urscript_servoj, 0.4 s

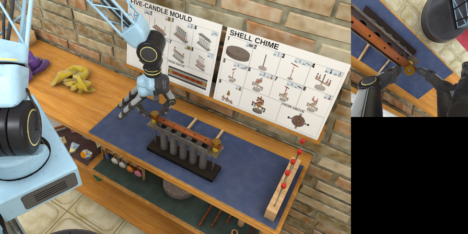R joints -59 43 -57 130 -118 -40 -16, 551 97 208, 1 0 -100, -88 47 -1, 39, tips 0 -33 176, 30 125 157, 0 30 178, -30 124 158. Torso joints 594. Camera 79 -702 1078, 42 58 -70, 82 -57 1
servoj([-1.0298, 0.7536, -1.0013, 2.2717, -2.0584, -0.7046, -0.2775])
rq_move(189)
set_thumb([0.000, -0.033, 0.176])
set_index([0.030, 0.125, 0.157])
set_middle([0.000, 0.030, 0.178])
set_ring([-0.030, 0.124, 0.158])
set_torso([0.594])

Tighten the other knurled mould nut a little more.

servoj([-1.0243, 0.7568, -0.9943, 2.2727, -2.0500, -0.6998, -0.2847])
rq_move(195)
set_thumb([0.000, -0.030, 0.176])
set_index([0.030, 0.124, 0.157])
set_middle([0.000, 0.027, 0.178])
set_ring([-0.030, 0.125, 0.157])
